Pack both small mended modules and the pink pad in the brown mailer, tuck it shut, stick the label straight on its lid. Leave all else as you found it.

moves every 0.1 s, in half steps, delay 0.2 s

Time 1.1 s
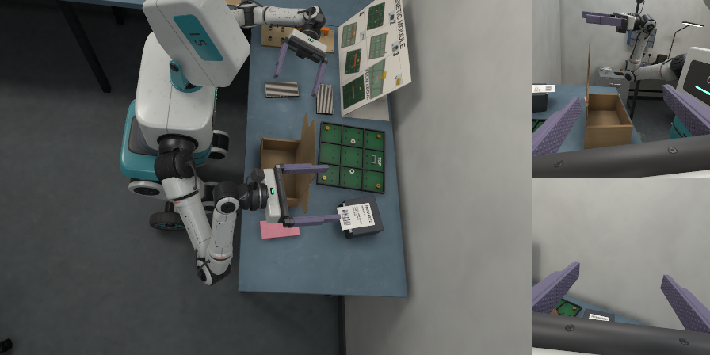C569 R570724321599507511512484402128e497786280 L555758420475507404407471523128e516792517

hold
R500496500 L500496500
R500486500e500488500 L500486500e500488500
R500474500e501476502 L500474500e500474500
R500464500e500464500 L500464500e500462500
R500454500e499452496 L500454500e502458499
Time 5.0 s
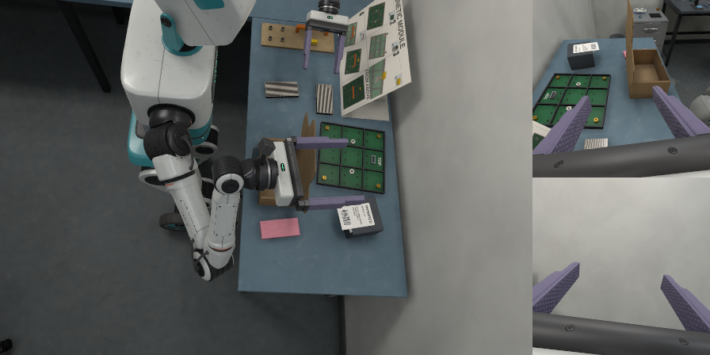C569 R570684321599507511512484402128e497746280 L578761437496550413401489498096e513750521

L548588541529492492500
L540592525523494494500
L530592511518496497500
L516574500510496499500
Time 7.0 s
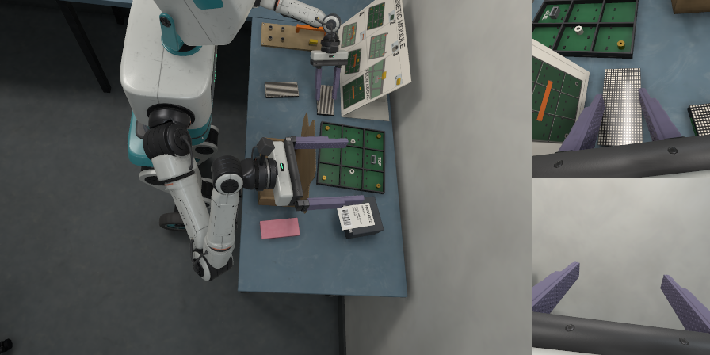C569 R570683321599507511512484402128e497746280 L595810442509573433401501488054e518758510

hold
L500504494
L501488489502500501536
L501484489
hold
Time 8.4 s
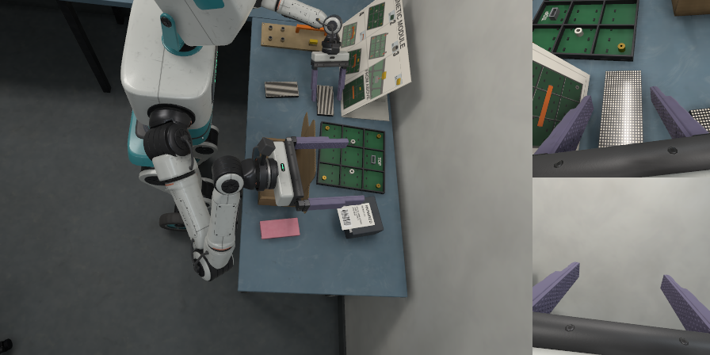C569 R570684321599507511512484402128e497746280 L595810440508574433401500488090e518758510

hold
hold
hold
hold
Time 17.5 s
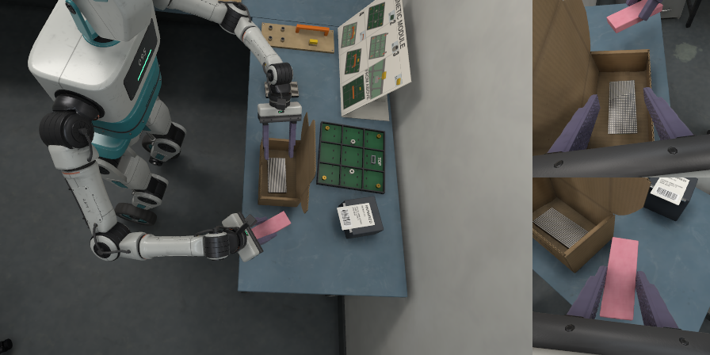C569 R537789312557574536554499416045e429766294 L545784371512574434402501483069e504753477

R505472559500464500500 L519522611498446501500
R515472575500464500500e564490523 L525526609500446500500
R522476585500464500500 L525524611500448500500
R525480588501466502500 L521516612500448500500
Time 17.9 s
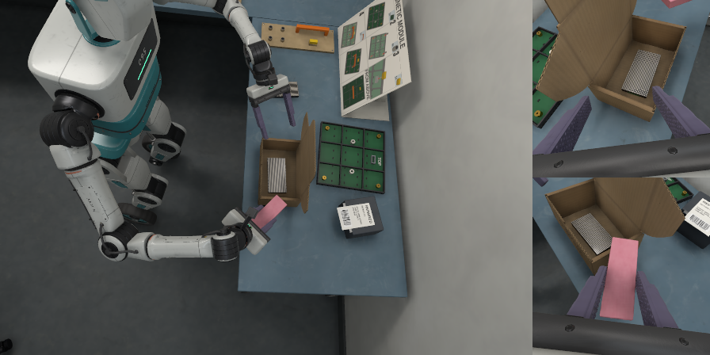C569 R536783322545574550575500434045e435762293 L547787395537573443416500445096e494756499

R523486587500466500500 L509502613500446500500
R516492585500464500500 L497494615500446500500
R510500578500464500500 L487490617500446500500
R507506573500466500500 L485494616500448500500
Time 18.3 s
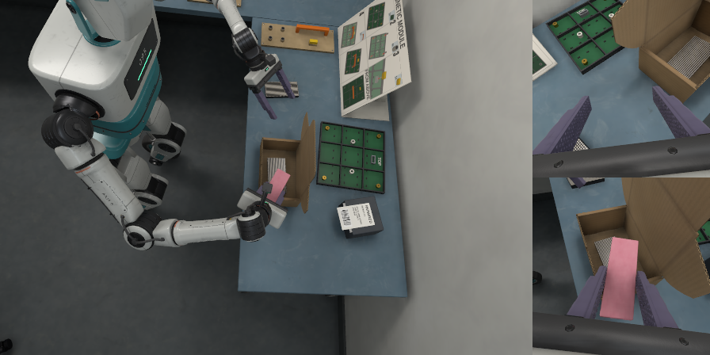C569 R541779341529574561590500457045e450759300 L550789420557573462445500417096e484757512

R503514567500466500500 L488514611502450499500
R501522560499466498500 L495534600502456499500
R501528545500472500500 L503544565500470500500
R504530532500482500500 L506546531500484500500
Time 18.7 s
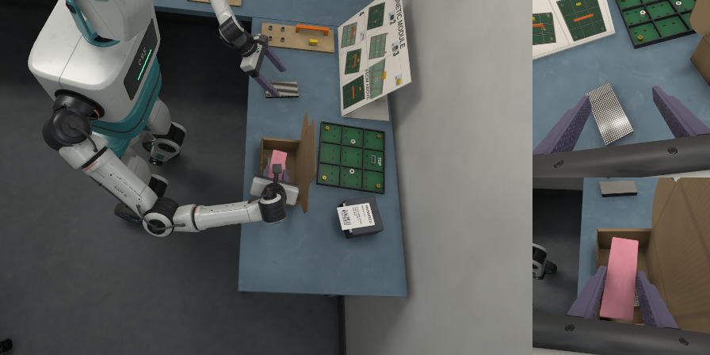C569 R542781357512574566598500482045e462754309 L547790445568572486480500402096e475755522

R504520515500490500500 L507530511
hold
hold
R500500500499502498500
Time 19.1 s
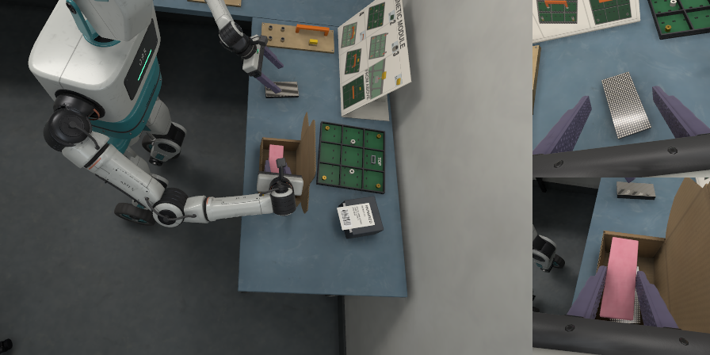C569 R543786363503574567600500495045e467752315 L549797452569572493490499400096e471756525

hold
hold
hold
hold
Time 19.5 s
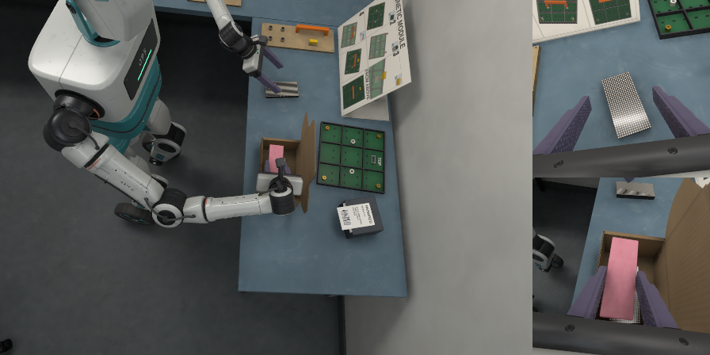C569 R543786363504574567600499494045e467753315 L548797452569572493490500400096e471756525

R502500499
L502500499
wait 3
R516510500 L506512498
R529526501501500502500 L512526499
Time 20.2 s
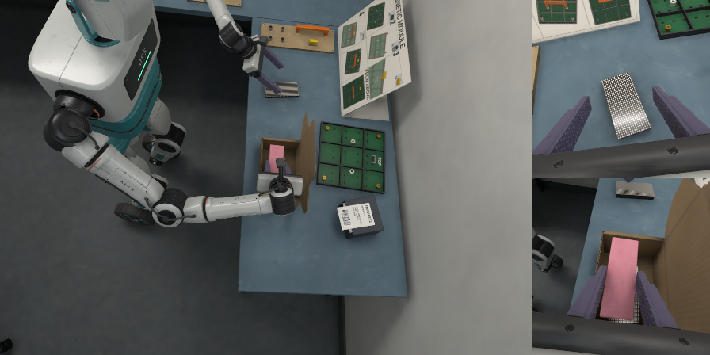C569 R543786363504574567600499494045e467753315 L549797452569572493490500400096e471756524

R523546502 L516536498e505504495
R511560501 L518536497502502499500e521478503
R504558499 L515530496e535454507
R500550500 L514528496e544438509
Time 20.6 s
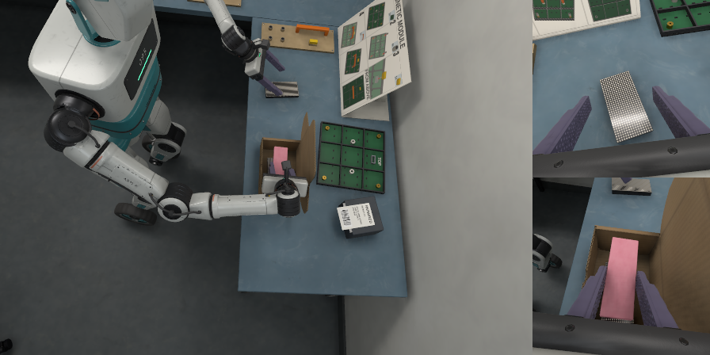C569 R547792363503574567600501495045e470750319 L551802451569572493490500400096e471757523

R500542500 L510526497e549430504
R500530500 L508520498498502501500e545432499
R500518500 L504516501e540438494
R500514500 L503516495e545436484
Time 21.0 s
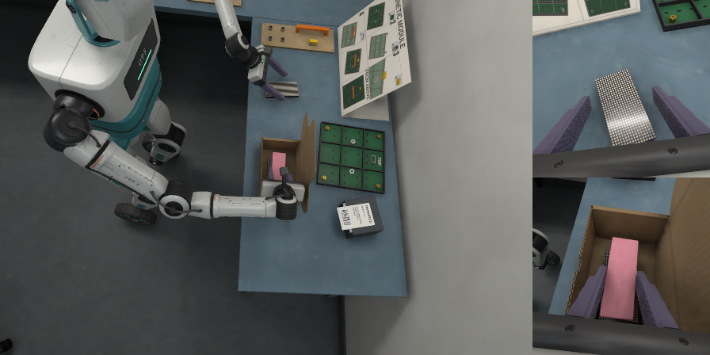C569 R548803363503574567600501495045e470753321 L554808450569572493489501401096e481745524

R500512500 L503514495e551426474
R499512498 L505510505502500501500e540436477
R499510498 L505506511e519466487
hold
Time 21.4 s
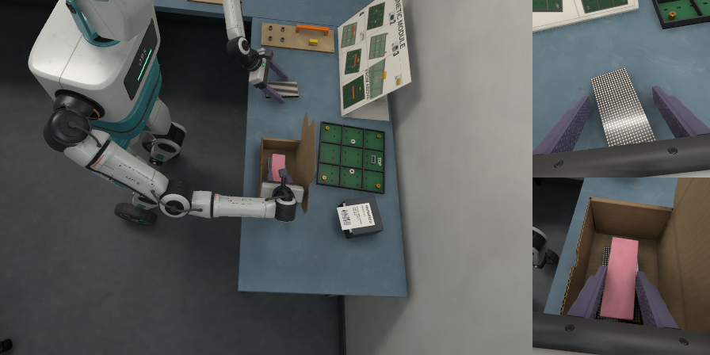C569 R548806363503574567600500495045e470753322 L555811449570571491488499401096e491731521

R500502500
hold
R500502500
R500502500498500501522 L500500500500500500460
L500500500500500500460
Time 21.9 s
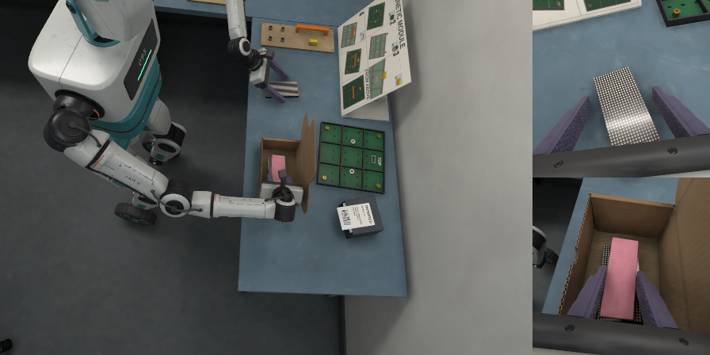C569 R548807363504574567600500495045e470754322 L556812451569572493489500401096e493726519

L500500500500500500460
hold
hold
L500500500500500500477
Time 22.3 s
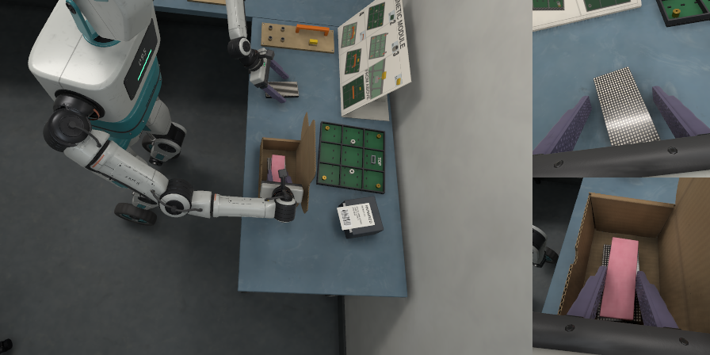C569 R548808363504574567600500494045e470754322 L556812451569572492489500401096e493726519

hold
hold
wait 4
R500478500 L498480494500502500500
R500452500 L494458485500506500500
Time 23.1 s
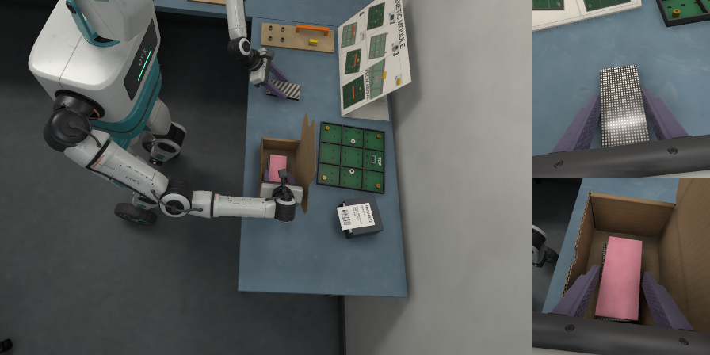C569 R548808363503574567600500494067e470754322 L556812451569572492489500401063e493726519

R499426498 L488436464500516500500
R496412499e499488488 L481426445500526500500e498464507
R477412492502504499500 L475436430500532500500e504468499
R453424479502510501503 L474450424500534500500e510474491
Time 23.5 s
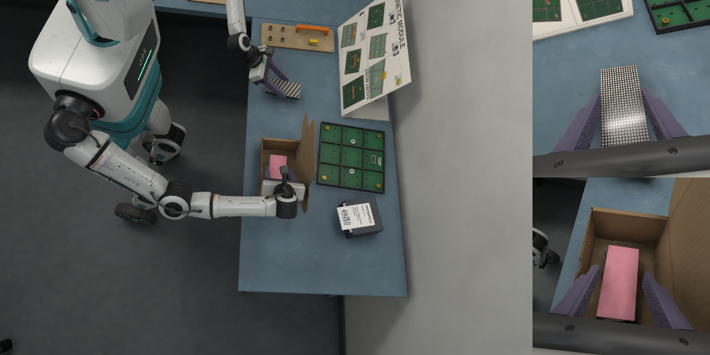C569 R548798363504575567600500494067e470752320 L555804447569572488483500402063e492723521

R435442459504518501500 L473460420500536500500e513478488
R425460443504524501500 L472466418500536500500
R419466436504528501500 L473470420498536501500
R420464438506530500500 L473470422498538501500e515476479
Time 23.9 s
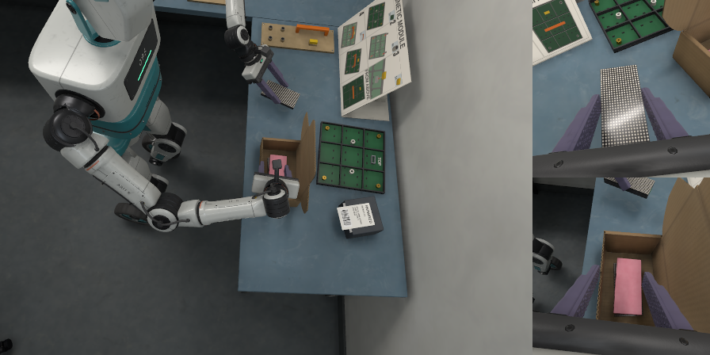C569 R539781358510574567599500486067e462756310 L549792431563572472458501409063e494717519

R420462440506530500500 L476466424500538500500e518470475
R423464442504528501500 L476460424500536500500e519464470
R438472452504522499500 L482448424500536500500e518456466
R456480468504514499500 L491442426500536500500e517448462
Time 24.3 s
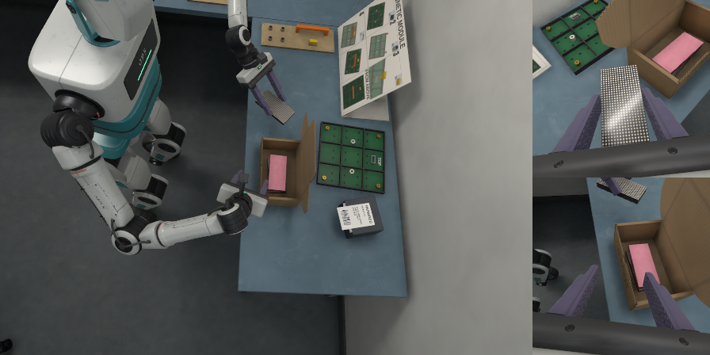C569 R522773345526572565593499464070e439763296 L543785413553572455435500424063e498712514

R479490483502508501500 L499456426498536501500e517448456
L503476425498536501500e521462447
R500502500 L505494424500536500500
L504508422500536500500
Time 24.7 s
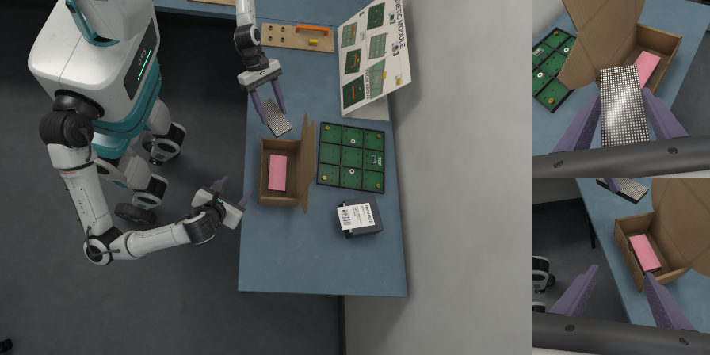C569 R512769337535570562588499452070e426762290 L541774397538572442416500445063e502701506

L504520422499536498500
L503528423499536498500
L501536425500536500500
L502540429498534501500
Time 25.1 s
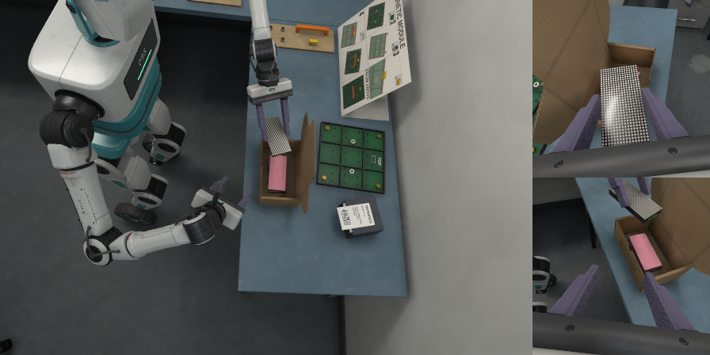C569 R512769337534571562588500452070e426762290 L542776379521572434405500470063e508700491

L506538443498528499500
L507534463499520498500
L506520482
hold
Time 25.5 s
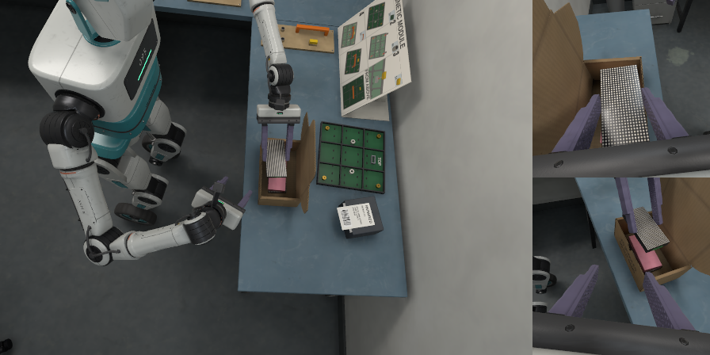C569 R512769337534571562588500452070e426762290 L543784364503572431400499494063e513716478

hold
hold
hold
hold
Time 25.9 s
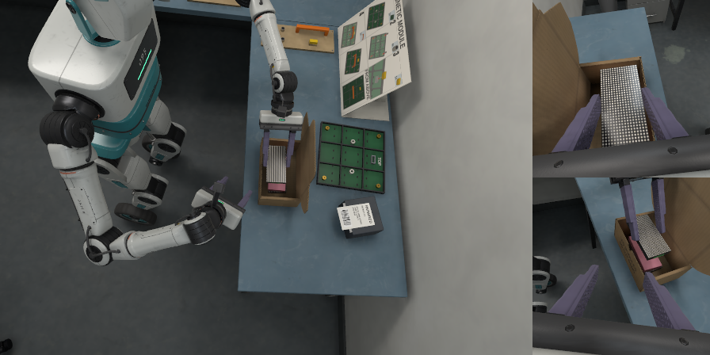C569 R512769337534571562588500452070e426762290 L543786362501572431400500498063e513719475

L512506497498502501500
L524516496
R500500500 L522536496
L512550497
L504554499
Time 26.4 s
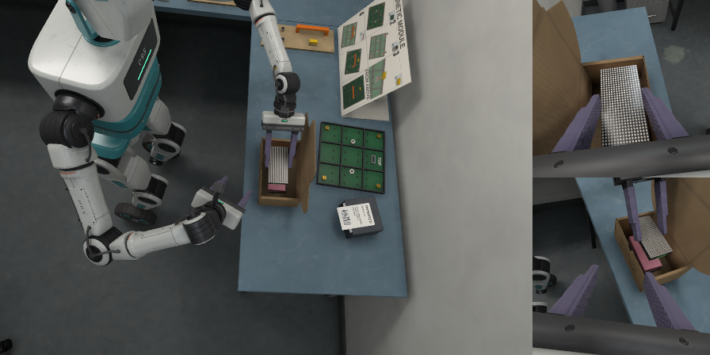C569 R512769337534571562588500452070e426762290 L546788362500572430400500499063e513722474

L502548501
L502538499
L500528500
L500518500
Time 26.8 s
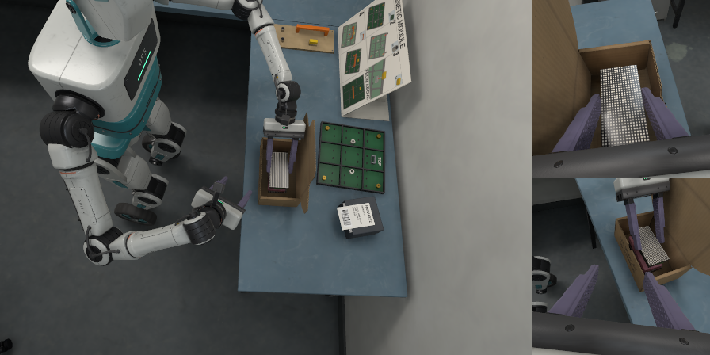C569 R512769337534571562588500452070e426762290 L548799361500571430400500499063e512730472

L500510500500500500510
L500502500500500500506
L500500500
hold
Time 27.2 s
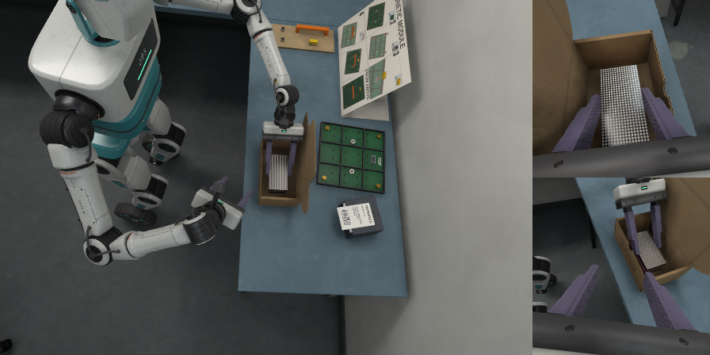C569 R512769337534571562588500452070e426762290 L548804361500571430400500499063e512733471

hold
hold
hold
hold
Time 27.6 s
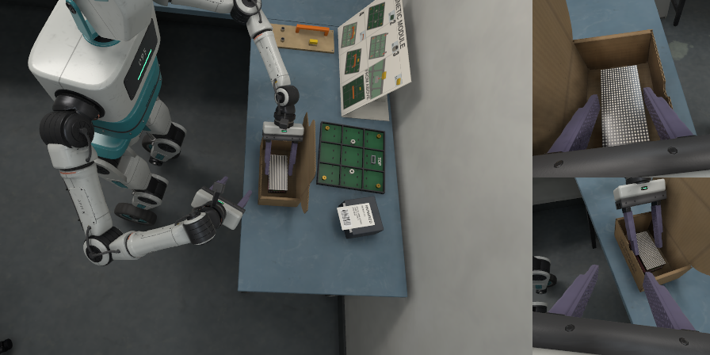C569 R512769337534571562588500452070e426762290 L548804361500571430400500499069e512733471

L500480500
L500458500
L498434501
L493420504
L476416512e504438530
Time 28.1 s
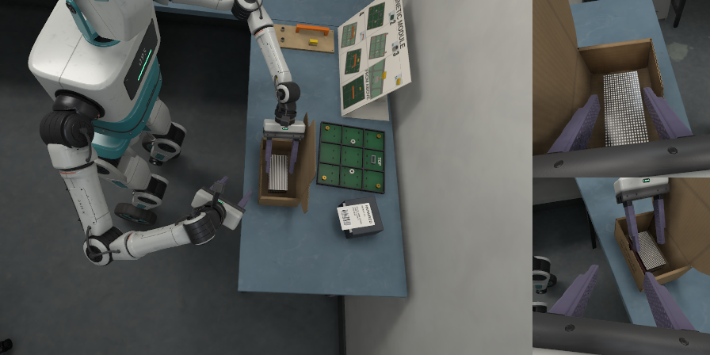C569 R512769337534571562588500452070e426762290 L548797361501571430400500499069e512730472

L459420523e500434546
L450426538e490436558
L449428551500500500500e484440566
L447432557
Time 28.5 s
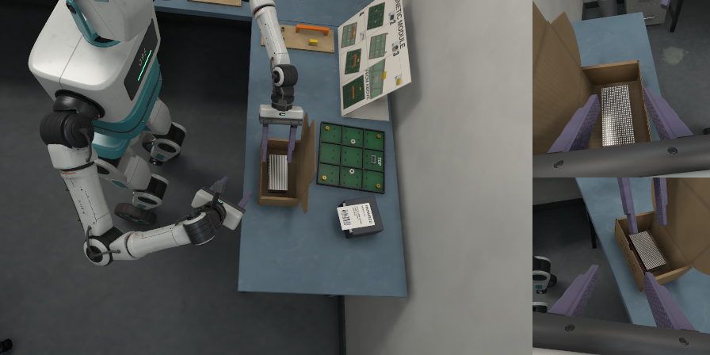C569 R512769337534571562588500452070e426762290 L541779365501571430400500499069e513717478

L447432559
L447434557501500502500
L448430553
L448430553
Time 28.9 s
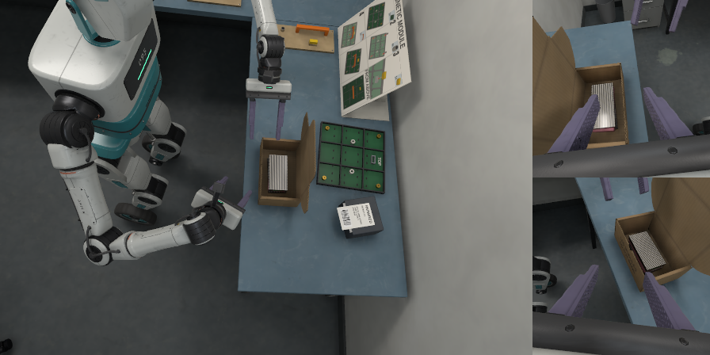C569 R512769337534571562588500452070e426762290 L530764377502571430400501498069e508705494

L446430553498500501500
L448432553
L451436550
L461448539
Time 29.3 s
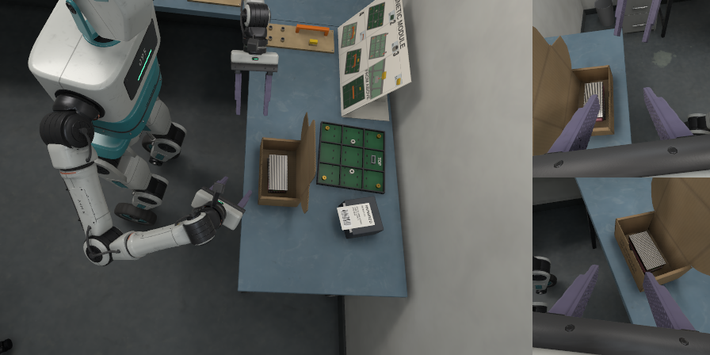C569 R512769337534570562588500452070e426762290 L518749389503571429400501497069e499698508

L472464528
L487482514501500502500
L497494505
hold
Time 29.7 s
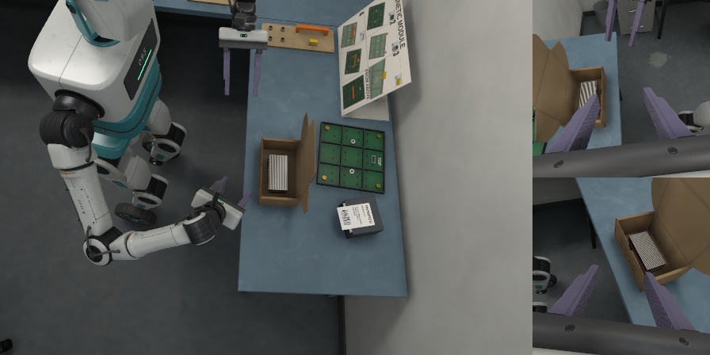C569 R512769337534571562588500452070e426762290 L511739397502571429400501497069e492696517

hold
hold
B501500495
B502500487
B502500477
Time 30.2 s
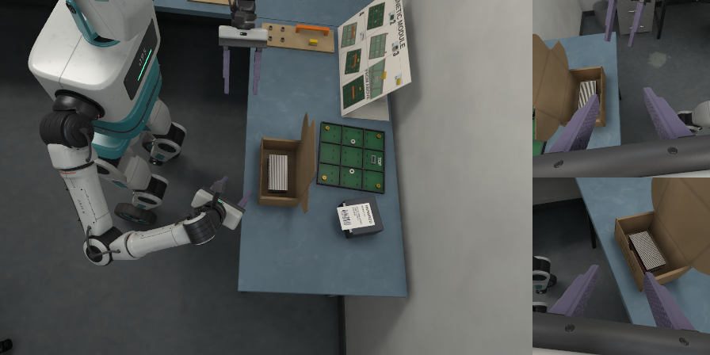C569 R512769337534571562588500452070e426762290 L511738397502571429400500497069e491696518

L499500498 B503500468
R498500499 B503500460
L499500498 B504500452
L499500498 B505500444
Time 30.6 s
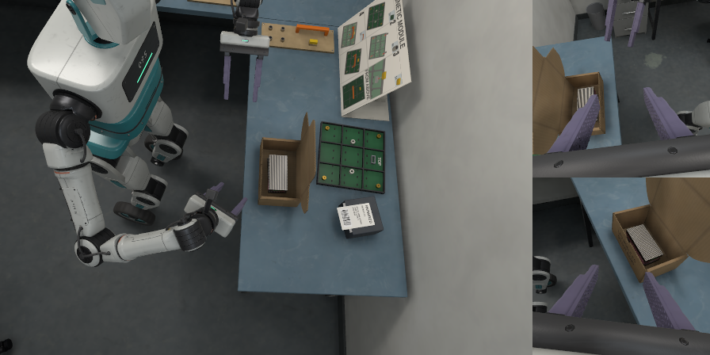C569 R508769330538571560584500446070e419762289 L510739391498571429400500503069e499696512

B505500438
B506499433
B506499428
R499500498 L499500498 B506499424
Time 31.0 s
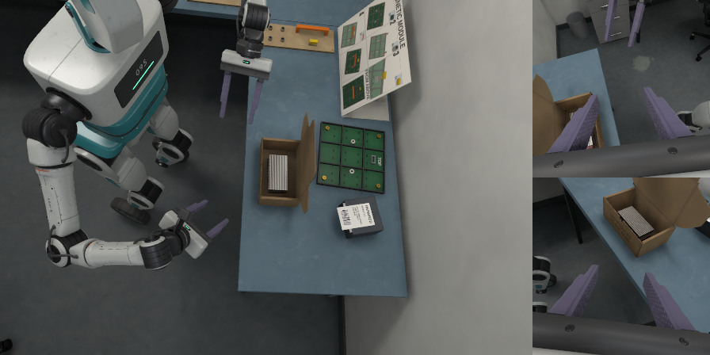C569 R495769314547571553574500433070e400762289 L507739373486571431402500520069e516696495

B507500421
B507500420
B507500420
B506499421
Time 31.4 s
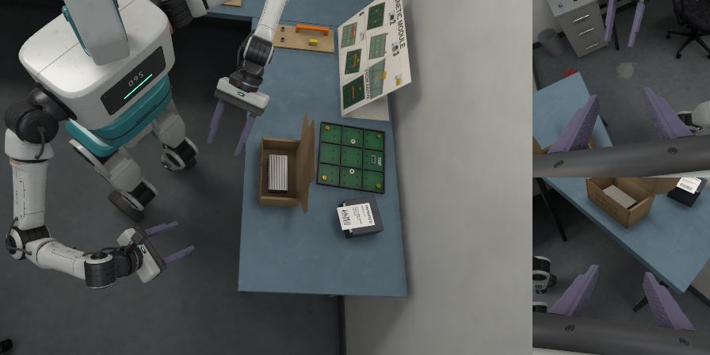C569 R472769296558570540557500418070e375762293 L498738351470571436409500542069e535696467

B506499423
B506500426
B506500430
B506500435
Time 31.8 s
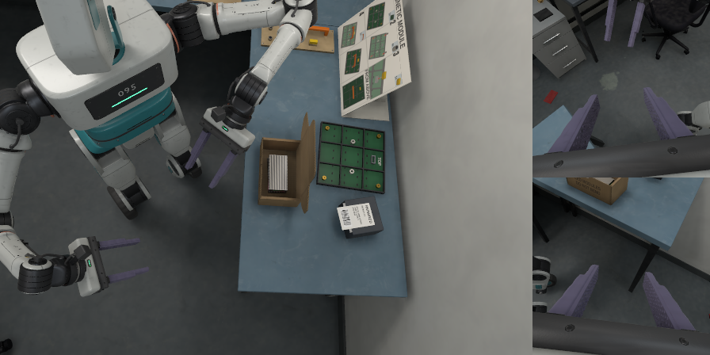C569 R445769284566570525536500407070e350762304 L484739330456571445422500563069e548696434

B505500442
B505500448
B504499456
B503499464
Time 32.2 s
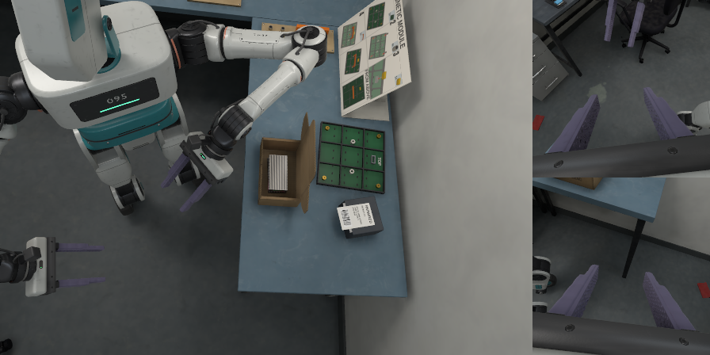C569 R422769278570570511516500401070e332762317 L469739316446571455436500577069e552696405

L502500501 B502500473
R502500501 L502500501 B501500482
R504500501 L502500501 B501500492
B506500498
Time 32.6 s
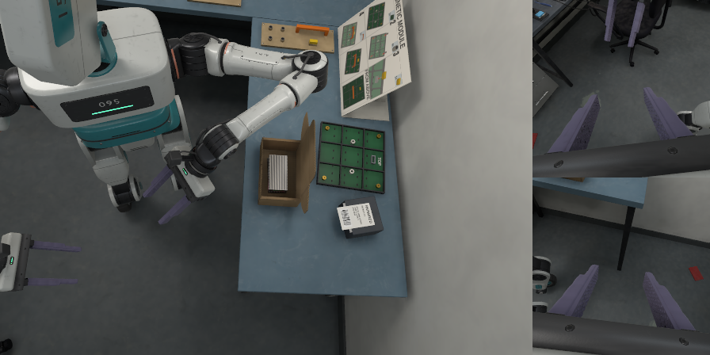C569 R407769277571570503505500400070e323762326 L458739310441571461445500584069e552696389

B518500500
B533500500
B546500500
B554500499
